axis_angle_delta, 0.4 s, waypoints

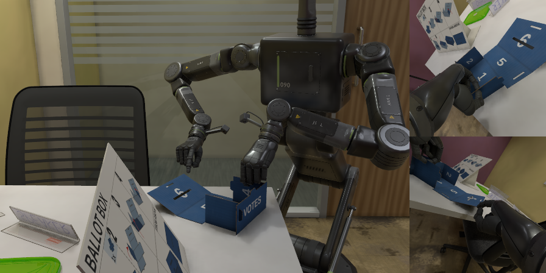R 369 -244 20, 42 25 -87, 87 15 46, 0, tips 32 78 94, 29 110 121, 5 40 64, -10 38 59, -22 37 55. L 450 18 61, 0 -4 -100, -100 6 0, 0, tips 17 -34 107, 20 -47 105, 6 -45 63, -10 -43 56, -22 -42 51. Base. Camera 1323 461 483, -79 -54 -27, -56 83 0

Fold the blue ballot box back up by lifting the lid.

right position: 2.3 3.0 -3.3; rotation: 0.70 0.01 -0.71 2.1; thumb: 0.0 0.0 0.0; index: 0.0 0.0 0.0; middle: 0.0 0.0 0.0; ring: 0.0 0.0 0.0; little: 0.0 0.0 0.0
left position: -0.2 0.0 -0.9; rotation: 0.69 0.67 -0.26 0.4; thumb: 0.2 -1.3 -0.9; index: 0.3 1.4 -1.0; middle: 0.0 0.0 0.0; ring: 0.0 0.1 0.0; little: 0.0 0.0 0.0
base: 0.0 0.0 0.0
